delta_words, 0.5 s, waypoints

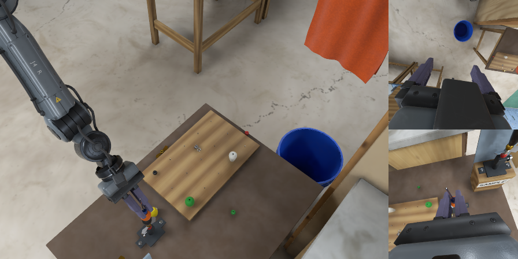R -124 851 318, 52 71 -47, -67 0 -74, 14. L 631 448 936, 0 100 0, -68 0 -74, 94. Base. Camera 1040, 0 84 55, 100 0 0

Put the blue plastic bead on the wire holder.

R down 1 tipaway 0 open 15 B500500500
